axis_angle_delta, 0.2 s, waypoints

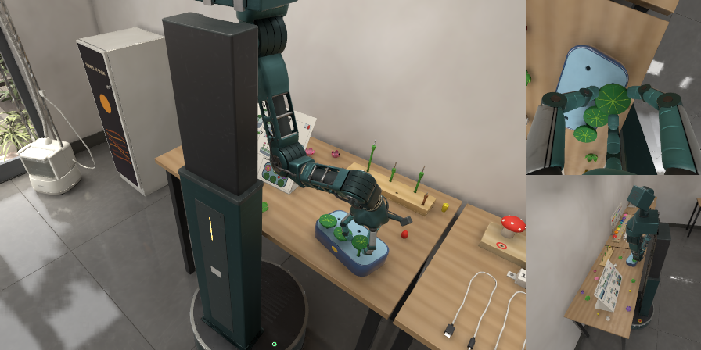R 27 -396 115, 1 0 -100, -94 34 -1, 48, tips 0 -33 152, 28 16 152, -28 16 152. Base. Camera -672 -555 845, 64 47 -61, 60 -80 1

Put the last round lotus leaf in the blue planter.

position: 0.0 0.0 -0.6; gripper: 3.3; thumb: 0.0 1.2 -0.4; index: -1.1 -0.9 -0.4; middle: 1.1 -1.0 -0.5
base: 0.0 0.0 0.0
